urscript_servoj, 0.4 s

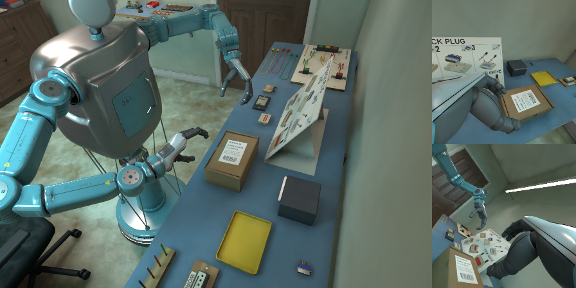R joints 62 71 -72 117 5 20 67, 470 -140 220, 34 71 -62, 28 55 79, 70, tips 15 4 125, 21 89 126, 4 89 125. L joints 94 61 -84 118 83 -49 78, 485 129 223, -18 -67 -72, -97 1 24, 64, tips 15 -7 125, 21 -86 125, 4 -86 125. Torso joints 296. Base. Camera 776 -613 783, -32 63 -71, 92 39 -6
servoj([1.0861, 1.2389, -1.2532, 2.0359, 0.0816, 0.3477, 1.1729]) # right
rq_move(68) # right
set_thumb([0.015, 0.004, 0.125]) # right
set_index([0.021, 0.089, 0.126]) # right
set_middle([0.004, 0.089, 0.125]) # right
servoj([1.6366, 1.0563, -1.4722, 2.0547, 1.4563, -0.8585, 1.3608]) # left
rq_move(86) # left
set_thumb([0.015, -0.007, 0.125]) # left
set_index([0.021, -0.086, 0.125]) # left
set_middle([0.004, -0.086, 0.125]) # left
set_torso([0.296])
set_base([0.000, 0.000, 0.0000])

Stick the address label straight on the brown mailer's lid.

servoj([1.0868, 1.2432, -1.2526, 2.0401, 0.0824, 0.3476, 1.1740]) # right
set_middle([0.004, 0.090, 0.125]) # right
servoj([1.6358, 1.0553, -1.4725, 2.0539, 1.4553, -0.8593, 1.3613]) # left
rq_move(85) # left
set_thumb([0.016, -0.007, 0.125]) # left
set_index([0.021, -0.085, 0.125]) # left
set_base([0.000, 0.000, 0.0001])
